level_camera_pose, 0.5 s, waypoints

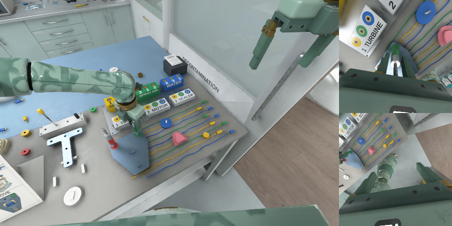R 253 185 297, 0 100 0, 100 0 6, 110. L -142 494 336, 1 100 0, 82 -1 -57, 32. Base. Head -4 51. Camera 592, 0 78 62, 100 0 0
R563546324500600500600500506110 L465623334501600500582499443032 B500500500 E500500

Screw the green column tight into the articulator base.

L465623334502600501586498550032
